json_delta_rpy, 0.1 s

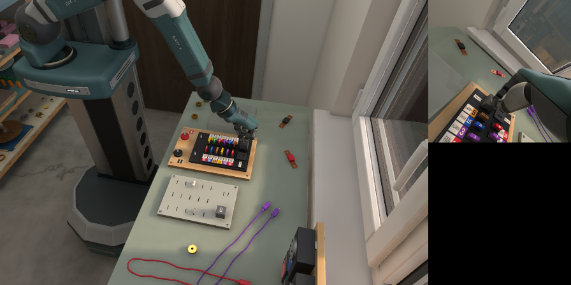R 44 599 776, -2 0 -100, 3 100 0, 0, tips 14 41 124, 17 51 125, 6 44 64. Base. Camera 769 659 1533, -66 -15 -73, -22 98 -1

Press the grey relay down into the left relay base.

{"arm": {"position": {"x": -0.7, "y": 0.4, "z": 1.1}}}
